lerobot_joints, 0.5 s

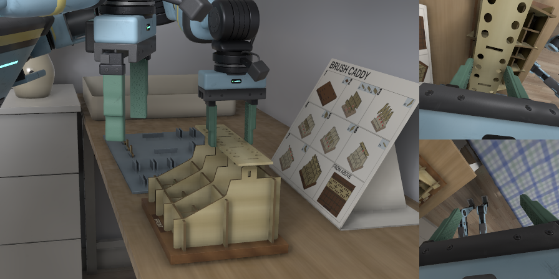R joints 146 54 -89 107 -70 105 -124, 462 -276 1042, 0 1 -100, 1 -100 -1, 110. L joints 140 23 -105 87 107 -84 -7, 555 106 929, 0 1 -100, -93 -38 0, 57. Torso joints 338. Base. Camera 637 -994 1200, -10 96 -24, 99 11 2
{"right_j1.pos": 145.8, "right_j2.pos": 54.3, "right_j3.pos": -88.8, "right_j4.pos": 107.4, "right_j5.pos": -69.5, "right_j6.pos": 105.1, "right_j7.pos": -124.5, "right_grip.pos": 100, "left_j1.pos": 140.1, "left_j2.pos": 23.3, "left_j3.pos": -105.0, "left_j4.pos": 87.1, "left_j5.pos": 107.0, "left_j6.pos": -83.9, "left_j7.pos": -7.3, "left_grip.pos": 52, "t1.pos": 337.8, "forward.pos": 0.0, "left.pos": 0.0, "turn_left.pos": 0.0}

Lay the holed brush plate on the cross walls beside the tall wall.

{"right_j1.pos": 145.8, "right_j2.pos": 54.3, "right_j3.pos": -88.8, "right_j4.pos": 107.4, "right_j5.pos": -69.5, "right_j6.pos": 105.1, "right_j7.pos": -124.5, "right_grip.pos": 100, "left_j1.pos": 138.6, "left_j2.pos": 23.6, "left_j3.pos": -105.5, "left_j4.pos": 88.7, "left_j5.pos": 105.1, "left_j6.pos": -82.0, "left_j7.pos": -5.9, "left_grip.pos": 43, "t1.pos": 337.8, "forward.pos": -0.2, "left.pos": -0.2, "turn_left.pos": 0.0}
